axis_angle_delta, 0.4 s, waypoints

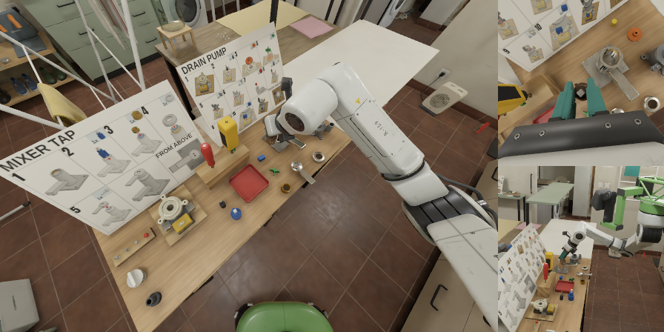R 850 118 153, 49 14 -86, 28 -96 0, 22. Base. Head 0 63. Camera 505 195 574, 45 0 -89, 0 -100 0

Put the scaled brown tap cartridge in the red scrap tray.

position: -10.5 6.6 -4.8; rotation: 0.01 0.04 1.00 8.5; gripper: 0.0
base: 0.0 0.0 0.0
head: 0.1 -0.1
